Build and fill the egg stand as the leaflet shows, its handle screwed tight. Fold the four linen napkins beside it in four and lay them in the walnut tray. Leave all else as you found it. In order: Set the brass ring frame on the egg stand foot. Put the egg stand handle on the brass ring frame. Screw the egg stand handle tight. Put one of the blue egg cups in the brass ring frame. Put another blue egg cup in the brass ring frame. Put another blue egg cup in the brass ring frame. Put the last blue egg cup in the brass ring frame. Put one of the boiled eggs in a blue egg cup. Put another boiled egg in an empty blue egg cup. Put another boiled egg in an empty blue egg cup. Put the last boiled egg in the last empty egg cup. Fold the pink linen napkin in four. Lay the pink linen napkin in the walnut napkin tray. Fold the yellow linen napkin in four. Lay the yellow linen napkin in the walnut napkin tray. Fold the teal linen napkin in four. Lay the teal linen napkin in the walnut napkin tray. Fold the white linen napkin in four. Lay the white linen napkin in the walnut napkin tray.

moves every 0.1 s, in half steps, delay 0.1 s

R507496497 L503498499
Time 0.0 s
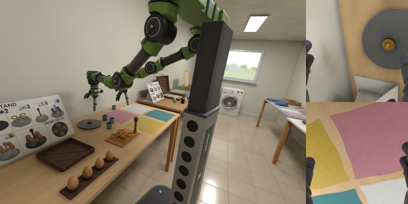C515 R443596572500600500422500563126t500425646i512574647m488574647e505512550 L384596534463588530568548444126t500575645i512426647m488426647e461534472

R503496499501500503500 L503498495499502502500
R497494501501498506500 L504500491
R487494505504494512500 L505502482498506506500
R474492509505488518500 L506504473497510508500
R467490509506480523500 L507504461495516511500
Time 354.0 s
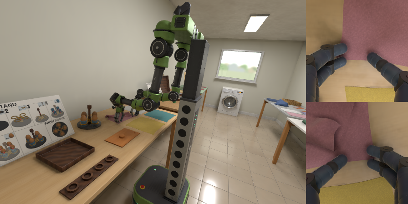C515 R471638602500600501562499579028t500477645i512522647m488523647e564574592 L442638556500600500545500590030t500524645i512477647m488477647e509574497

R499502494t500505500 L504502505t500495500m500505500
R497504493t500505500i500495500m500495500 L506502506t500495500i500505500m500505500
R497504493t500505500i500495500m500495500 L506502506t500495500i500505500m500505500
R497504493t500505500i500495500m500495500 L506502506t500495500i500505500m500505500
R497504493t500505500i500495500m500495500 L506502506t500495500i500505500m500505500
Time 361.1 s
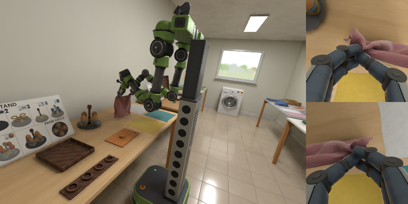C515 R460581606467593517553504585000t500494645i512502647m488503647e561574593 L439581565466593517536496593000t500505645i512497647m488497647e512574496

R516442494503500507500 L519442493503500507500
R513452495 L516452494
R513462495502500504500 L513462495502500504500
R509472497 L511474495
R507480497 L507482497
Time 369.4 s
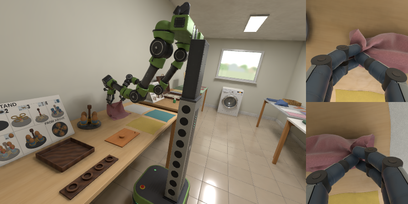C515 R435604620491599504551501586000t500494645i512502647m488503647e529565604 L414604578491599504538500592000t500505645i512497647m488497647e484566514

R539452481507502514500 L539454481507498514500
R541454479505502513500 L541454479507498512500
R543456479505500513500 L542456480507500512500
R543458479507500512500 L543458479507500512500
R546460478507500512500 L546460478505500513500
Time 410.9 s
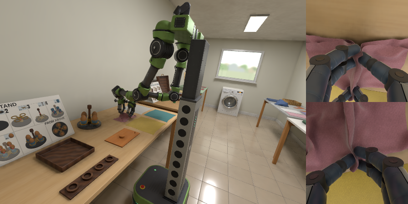C515 R462629580491599512553495585000t500490646i512504647m488504647e563574591 L439630592509599488546507589000t500508645i512496647m488495647e487564522

R502442501496500502500 L500440500504500498500
R502442501496500502500 L502440501504500498500
R503442499 L502440501504500498500
R504442501496500502500 L502440501504500498500
R504442501 L503438499504500498500
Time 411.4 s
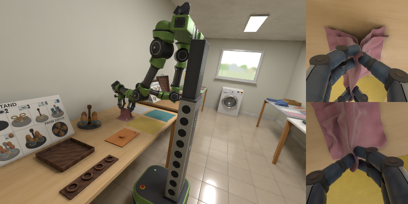C515 R462617581489599509553499585000t500490646i512504647m488504647e563574591 L439618592511599491546503589000t500508645i512496647m488495647e487565521

R503442502496500502500 L502438501504498498500
R505442503497498501500 L503440502
R510444507 L509442508
R518448512 L517446514
R525452520 L526452522
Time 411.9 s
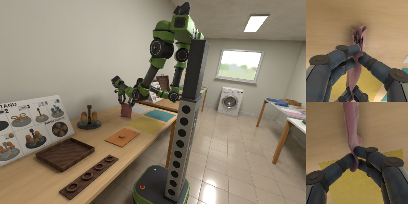C515 R463605582488599506552501585000t500490646i512504647m488504647e562574591 L440605593512599493545501589000t500508645i512496647m488495647e487565521

R531458526 L531456526
R536466529500500500500 L536464532
R540472534 L538468533
R541478535 L539476538
R540482537 L539480538
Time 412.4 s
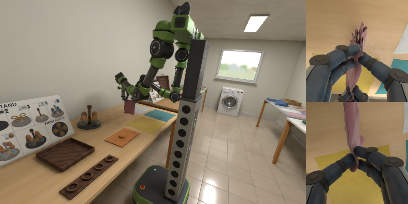C515 R470597588487599506552501585000t500490646i512504647m488504647e565574591 L447598599512599493545501589000t500508645i512496647m488495647e488564524

R539488536 L539486538
R534492535 L536490536
R530494530 L530494530
R525496524 L524496526
R518498517 L516498516
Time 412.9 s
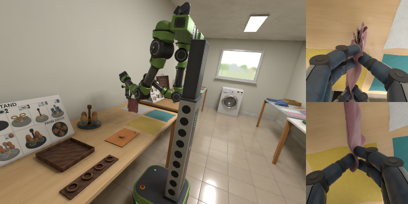C515 R477595595487599506552501585000t500490646i512504647m488504647e571574590 L454595606512599493545501589000t500508645i512496647m488495647e490563528

R512498511 L510498509
L507498504
L503498502
hold
hold
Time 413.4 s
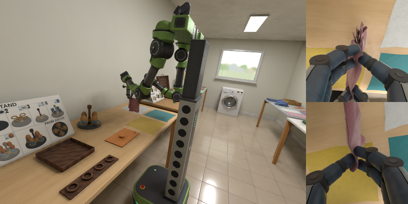C515 R479595597488599506552501585000t500490646i512504647m488504647e572574590 L456595608512599493545501589000t500508645i512496647m488495647e490563529

hold
hold
hold
hold
B500504500
B499510500
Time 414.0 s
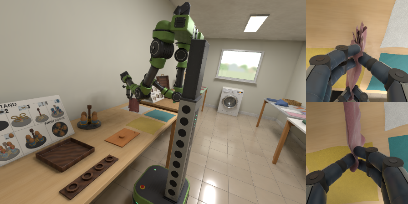C515 R479595597488599506552501585000t500490646i512504647m488504647e572574590 L456595608512599493545501589000t500508645i512496647m488495647e490563529

B499518501
L498498492503500499500 B498525501
L498498492 B498532501
B497538501
B497544502
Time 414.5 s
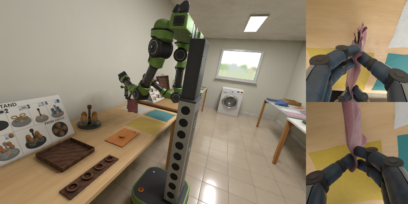C515 R475595588488599506552501585000t500490646i512504647m488504647e568574581 L452595599512599493545500589000t500508645i512496647m488495647e486563519

B497549502
B497555502
B496560502
B495564502
B495567503
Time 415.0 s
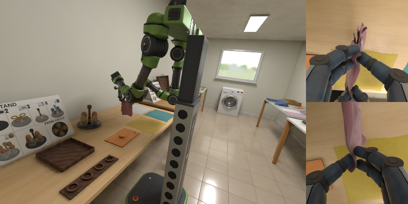C515 R464595564488599506552501586000t500490646i512504647m488504647e557574556 L441595575513599494544500590000t500508645i512496647m488495647e476563495

B495571503
B495574503
B495575502
B495576503
B495577503
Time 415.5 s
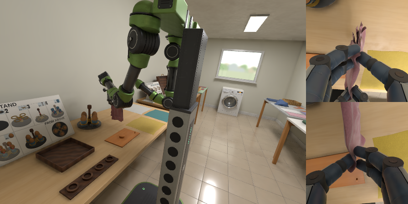C515 R449595528488599506551501586000t500490646i512504647m488504647e543574523 L426595539513599494543500590000t500508645i512496647m488495647e462563460

B495576503
B495575502
B494574502
B495572502
B495568503
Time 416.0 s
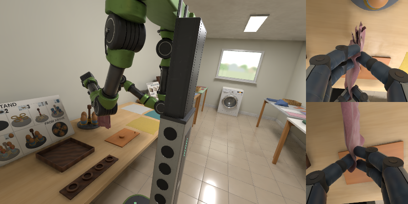C515 R434595491488599506550501587000t500490646i512504647m488504647e527574486 L411595502513599494543500591000t500508645i512496647m488495647e447563423

B496565503
B496561502
B496556502
B496551502
B497545502
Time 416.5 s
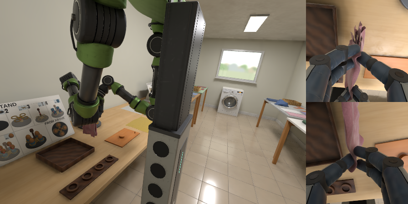C515 R421595460488599506549501587000t500490646i512504647m488504647e515574456 L398595470513599494542500591000t500508645i512496647m488495647e435563392

B498539501
B498533501
B498526501
B498519501
B499512501
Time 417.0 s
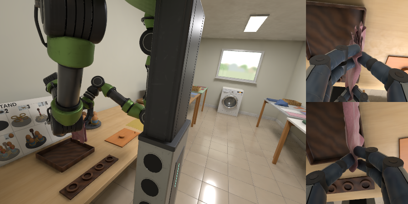C515 R414595441488599506549501587000t500490646i512504647m488504647e507574438 L390595451513599495541500591000t500508645i512496647m488495647e428563373

hold
hold
hold
hold
hold
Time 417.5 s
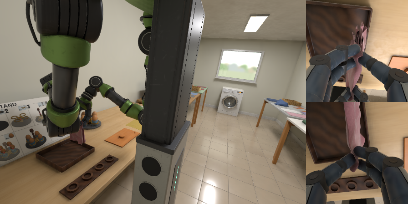C515 R413595438488599506549501587000t500490646i512504647m488504647e506574435 L390595449513599494541500591000t500508645i512496647m488495647e427563370

hold
hold
hold
hold
hold
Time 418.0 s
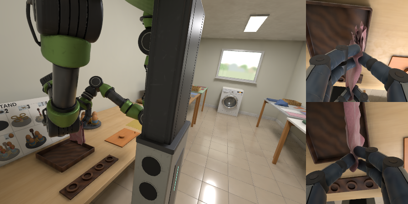C515 R413595438488599506549501587000t500490646i512504647m488504647e506574435 L390595449513599494541500591000t500508645i512496647m488495647e427563370

hold
hold
hold
hold
R503500499 L503500499
R503504499 L503504499
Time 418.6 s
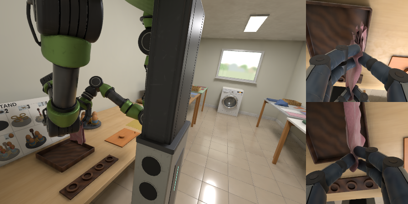C515 R413595438488599506549501587000t500490646i512504647m488504647e506574435 L390595449513599494541500591000t500508645i512496647m488495647e427563370

R506508502 L505508503
R508514503 L507514504
R509520504 L508520506
R509526504 L508526506
R508532503500502500500 L507532504
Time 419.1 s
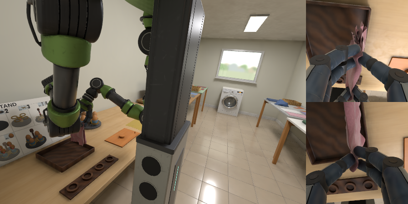C515 R414598439488599506549501587000t500490646i512504647m488504647e508574435 L391598450513599494541500591000t500508645i512496647m488495647e428563370

R507536500 L506536502
R503540495503502499500 L502538497503502499500
R501538488506500499500 L498538492506502499500
R495538482506500499500 L494536484507500497500
R493534478507500497500 L491532477508500498500
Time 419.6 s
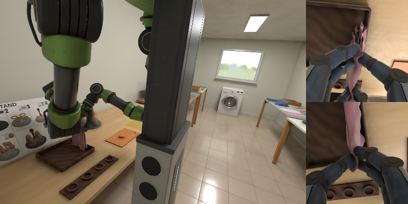C515 R414606439488599507550499587000t500490646i512504647m488504647e511573434 L391606450513599495542498591000t500508645i512496647m488495647e429564369

R492532473509500497500 L489530473509500497500
R490530472512500496500 L490530472511500495500
R490530469512500496500 L488530471511500495500
R488528468511500495500 L488528471512500496500
R489528466511498495500 L487528469512500496500
